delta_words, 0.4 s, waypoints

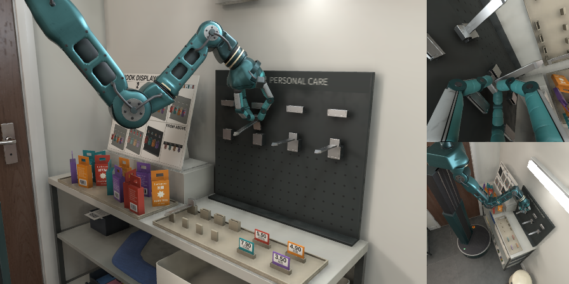R 107 140 968, 22 94 25, -96 16 23, 15, tips 0 -20 151, 5 3 145, -18 10 151. Base. Camera 427, 0 21 98, 100 0 0

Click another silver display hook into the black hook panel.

R right 1 down 4 away 2 tipnear 1 ccw 1 close 15t500511495i500500499m512493493
